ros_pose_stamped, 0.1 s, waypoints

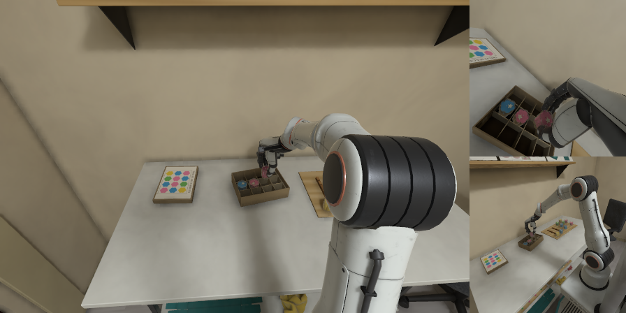R 706 -17 121, 4 2 -100, 98 21 4, 37, tips 21 37 177, 33 94 178, 9 96 178, -14 60 80, -31 59 72. Base. Camera 29 152 699, 80 -4 -60, -5 -100 0
pose: {position: {x: 0.7060, y: -0.0174, z: 0.1207}, orientation: {x: 0.627, y: 0.779, z: 0.019, w: 0.009}}
gripper: {position: 0.0370}
thumb: {thumb_x: 0.0215, thumb_y: 0.0368, thumb_z: 0.1765}
index: {index_x: 0.0335, index_y: 0.0938, index_z: 0.1783}
middle: {middle_x: 0.0092, middle_y: 0.0965, middle_z: 0.1782}
ring: {ring_x: -0.0141, ring_y: 0.0603, ring_z: 0.0800}
little: {little_x: -0.0313, little_y: 0.0591, little_z: 0.0725}
base: {forward: 0.0000, left: 0.0000, turn_left: 0.000}

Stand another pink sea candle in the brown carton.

pose: {position: {x: 0.7060, y: -0.0174, z: 0.1007}, orientation: {x: 0.629, y: 0.777, z: 0.018, w: 0.009}}
gripper: {position: 0.0220}
thumb: {thumb_x: 0.0215, thumb_y: 0.0422, thumb_z: 0.1755}
index: {index_x: 0.0335, index_y: 0.0908, index_z: 0.1773}
middle: {middle_x: 0.0092, middle_y: 0.0918, middle_z: 0.1769}
ring: {ring_x: -0.0143, ring_y: 0.0606, ring_z: 0.0799}
little: {little_x: -0.0308, little_y: 0.0591, little_z: 0.0723}
base: {forward: -0.0002, left: -0.0002, turn_left: 0.000}
